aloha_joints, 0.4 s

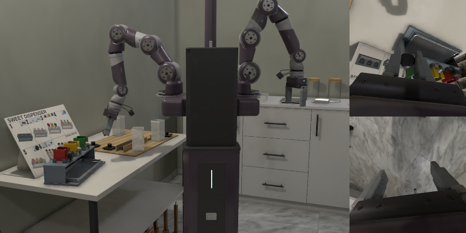R joints 92 1 15 138 0 27 -25, 53 -416 299, 0 0 -100, 92 40 0, 94. L joints 79 34 24 128 35 -27 -15, 61 503 151, -20 31 -93, -97 -17 16, 31. Torso joints 783. Base. Camera -1834 111 592, 98 3 -19, 3 -100 -1
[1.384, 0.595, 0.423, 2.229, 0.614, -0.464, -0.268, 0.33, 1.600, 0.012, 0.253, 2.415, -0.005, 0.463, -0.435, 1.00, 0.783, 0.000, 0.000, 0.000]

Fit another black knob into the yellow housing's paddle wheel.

[1.630, 0.553, 0.529, 2.284, 0.338, -0.813, -0.449, 0.23, 1.600, 0.012, 0.254, 2.414, -0.004, 0.463, -0.436, 1.00, 0.783, 0.000, 0.000, 0.000]
